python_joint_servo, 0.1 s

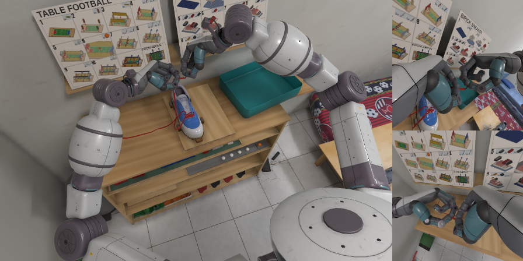R joints 131 28 -65 89 92 -82 77, 779 71 1201, -30 58 -76, 94 6 -33, 0, tips 24 50 134, 28 65 136, 9 56 78. L joints 105 46 -43 95 108 -60 47, 787 94 1182, -27 -85 -44, -95 30 0, 0, tips 23 -50 133, 28 -64 136, 9 -56 79. Torso joints 315. Base. Camera 176 271 1826, 51 -20 -84, -37 -93 0
right.servo_j([2.283, 0.494, -1.129, 1.545, 1.602, -1.431, 1.340])
right.gripper.move(0.000)
right.move_thumb(0.024, 0.050, 0.134)
right.move_index(0.028, 0.065, 0.136)
right.move_middle(0.009, 0.056, 0.078)
left.servo_j([1.834, 0.807, -0.752, 1.664, 1.882, -1.048, 0.816])
left.gripper.move(0.000)
left.move_thumb(0.023, -0.050, 0.133)
left.move_index(0.028, -0.064, 0.136)
left.move_middle(0.009, -0.056, 0.079)
torso.move(0.315)
base.move(0.000, 0.000, 0.000)

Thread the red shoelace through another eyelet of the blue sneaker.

right.move_thumb(0.026, 0.061, 0.127)
right.move_index(0.031, 0.053, 0.128)
right.move_middle(0.009, 0.055, 0.079)
left.servo_j([1.833, 0.807, -0.752, 1.664, 1.883, -1.048, 0.815])
left.move_thumb(0.026, -0.060, 0.128)
left.move_index(0.031, -0.053, 0.129)
